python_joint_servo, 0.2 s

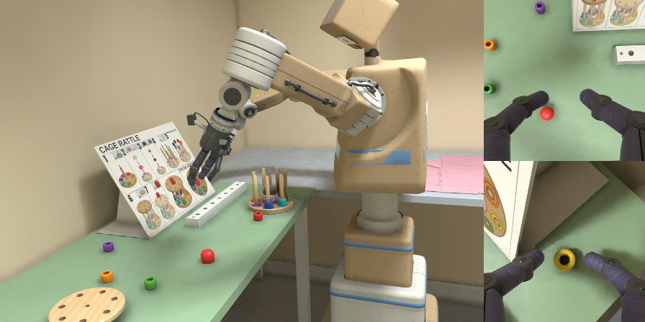R joints 96 11 -129 45 -27 27 -168, 642 -159 50, 38 37 -85, 70 -71 0, 42, tips 0 -30 146, 0 29 147. L joints 138 57 -117 136 -75 -3 -104, 403 332 200, 50 0 -87, 0 -100 0, 32, tips 0 25 146, 0 -24 147. Torso joints 447. Base. Camera -118 1246 495, 39 -89 -24, -92 -38 -7
right.servo_j([1.680, 0.189, -2.248, 0.779, -0.479, 0.471, -2.932])
right.gripper.move(0.042)
right.move_thumb(0.000, -0.030, 0.146)
right.move_index(0.000, 0.029, 0.147)
left.servo_j([2.416, 0.994, -2.041, 2.367, -1.302, -0.056, -1.809])
left.gripper.move(0.032)
left.move_thumb(0.000, 0.025, 0.146)
left.move_index(0.000, -0.024, 0.147)
torso.move(0.447)
base.move(0.000, 0.000, 0.000)

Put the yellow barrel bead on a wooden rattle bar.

right.servo_j([1.649, 0.174, -2.256, 0.741, -0.462, 0.478, -2.936])
right.gripper.move(0.041)
right.move_thumb(0.000, -0.029, 0.146)
right.move_index(0.000, 0.029, 0.146)
